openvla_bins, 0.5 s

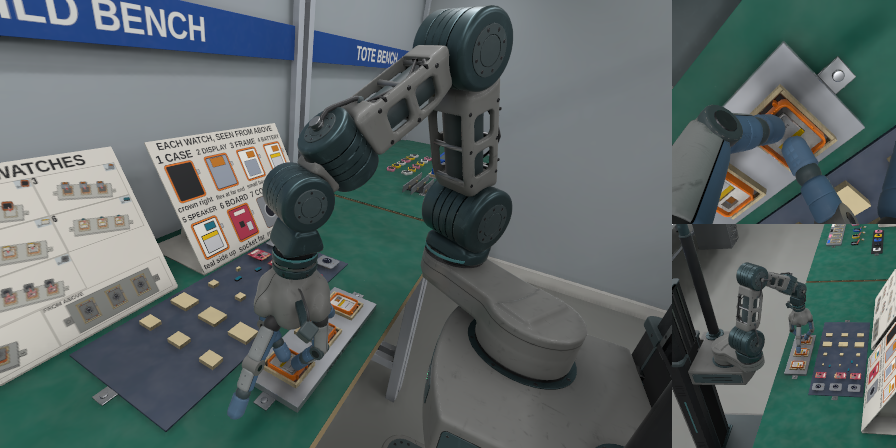R -69 202 533, -9 90 43, -86 -28 42, 5, tips 0 -12 157, 114 0 146, 0 11 158, -114 0 146. Base. Camera 1253, 9 -90 -42

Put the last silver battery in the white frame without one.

128 120 126 128 128 128 12 128 125 129 136 128 122 128 133 130 120 128 122 128 128 128
